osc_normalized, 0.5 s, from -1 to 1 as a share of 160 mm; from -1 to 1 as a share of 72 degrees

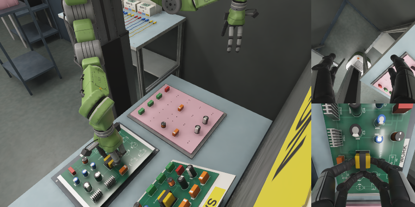R 442 -409 32, 0 0 -100, -100 -7 0, 29, tips 18 -23 145, 18 22 146, -18 5 145, -18 -5 145. L 472 294 192, 0 0 -100, 64 -77 0, 126, tips 18 74 147, 18 -74 147, -18 -74 147, -18 74 147. Base. Camera 829 -576 682, -49 50 -71, 73 68 -3

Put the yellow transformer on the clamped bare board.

[0.000, 0.000, 0.000, 0.000, 0.000, 0.000, 0.30, -0.001, -0.123, 0.024, 0.000, 0.148, 0.030, 0.000, 0.170, 0.046, 0.000, -0.167, 0.046, 0.000, 0.000, 0.000, 0.000, 0.000, 0.000, -1.00, 0.000, 0.000, 0.000, 0.000, 0.000, 0.000, 0.000, 0.000, 0.000, 0.000, 0.000, 0.000, 0.000, 0.000, 0.000]
